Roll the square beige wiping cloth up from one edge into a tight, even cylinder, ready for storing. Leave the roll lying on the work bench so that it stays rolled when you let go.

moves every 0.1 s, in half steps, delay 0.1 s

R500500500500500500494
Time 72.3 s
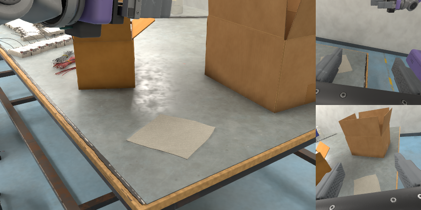C526 R492525384559519579580501440094e415453325 L439542468554514417416498445094e370479482

R501524510494498503500
R504562528487496509500
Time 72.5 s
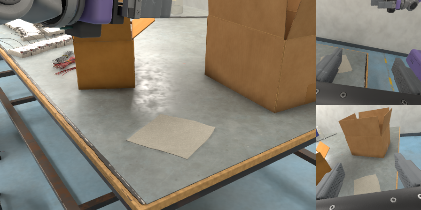C526 R492525385559520579580501440094e415453325 L439542468554514417416498445094e370479482

R509586537481496514500
R509592539479496514500
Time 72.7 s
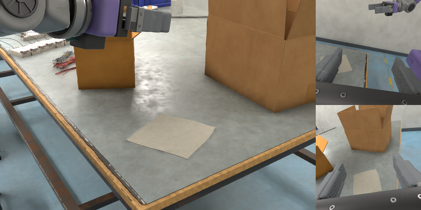C526 R493533388556527578581501441088e421454326 L439542468554514417416498445094e370479482

R505592540479496512500
R505592538479496512500
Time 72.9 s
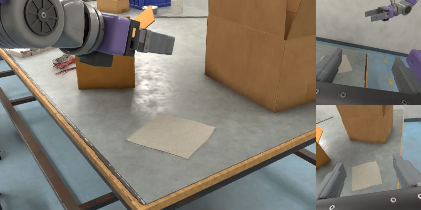C526 R494544393553535577582501443088e429457327 L439542468554514417416498445094e370479482

R505592538479496514500
R507590538479496514500
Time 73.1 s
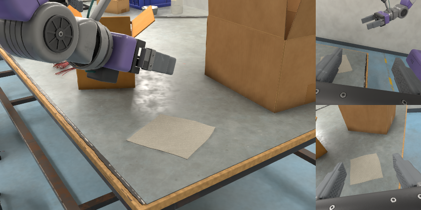C526 R495554397550544575583500444088e437460330 L439542468554514417416498445094e370479482

R505590538479496512500
R505590538479496512500
